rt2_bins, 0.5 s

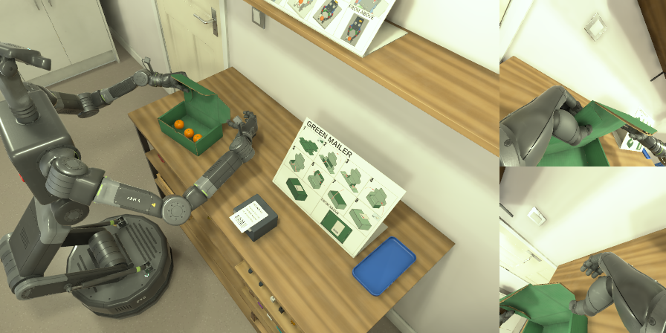R 664 -194 992, 3 95 -31, 100 -4 -3, 63, tips 15 8 125, 21 86 125, 4 86 125, -12 86 122, -26 81 111. L 611 82 994, 18 -97 -14, -98 -18 0, 4, tips 15 -26 124, 21 -45 124, 3 -45 125, -12 -45 121, -27 -49 109. Base. Camera 98 -1039 1932, 38 51 -78, 80 -60 0

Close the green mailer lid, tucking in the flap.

0 131 115 121 94 128 65 87 128 128 128 128 128 128 128 128 128 128 128 128 129 125 128 128 128 128 128 128 128 255 128 128 128 128 129 128 128 128 128 128 128 128 128 128 128 128 128 128
